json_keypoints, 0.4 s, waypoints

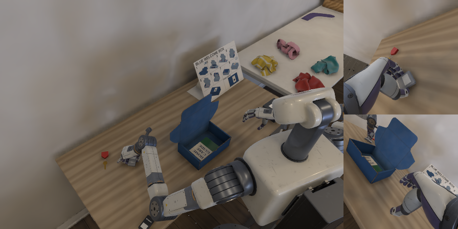R 469 -246 133, 24 24 -94, 66 67 34, 80, tips 15 0 124, 22 94 126, 4 94 126, -13 95 121, -27 92 108. L 569 436 15, 1 1 -100, -53 -85 -2, 37, tips 16 -12 124, 21 -64 125, 4 -64 125, -12 -64 122, -28 -104 102. Base. Camera -231 522 1169, 65 -26 -72, -37 -93 1
{"right": {"points": [439.9, -275.0, 245.4, 436.3, -279.0, 115.6, 501.7, -212.3, 149.9], "thumb": [15.1, -0.3, 124.4], "index": [21.5, 94.1, 125.7], "middle": [4.4, 94.3, 125.5], "ring": [-12.7, 94.9, 121.4], "little": [-26.8, 92.1, 108.1]}, "left": {"points": [567.6, 435.0, 134.9, 553.6, 412.2, 14.4, 584.3, 460.7, 15.4], "thumb": [15.8, -12.0, 124.4], "index": [20.8, -64.5, 125.2], "middle": [3.7, -64.4, 125.0], "ring": [-12.3, -63.6, 122.0], "little": [-27.7, -104.4, 102.1]}, "base": [0.0, 0.0, 0.000]}

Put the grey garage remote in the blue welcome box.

{"right": {"points": [440.3, -275.1, 245.6, 436.9, -279.0, 115.9, 502.0, -212.6, 150.0], "thumb": [15.8, -0.5, 124.2], "index": [22.2, 94.5, 125.7], "middle": [4.5, 93.5, 125.7], "ring": [-12.9, 94.6, 121.2], "little": [-27.6, 95.2, 106.9]}, "left": {"points": [568.4, 434.3, 150.9, 557.6, 418.6, 30.5, 580.3, 454.4, 31.3], "thumb": [16.5, -31.0, 121.7], "index": [20.8, -54.5, 122.2], "middle": [4.7, -58.4, 123.0], "ring": [-12.1, -61.0, 120.9], "little": [-28.1, -105.8, 101.2]}, "base": [0.2, -0.6, 0.000]}
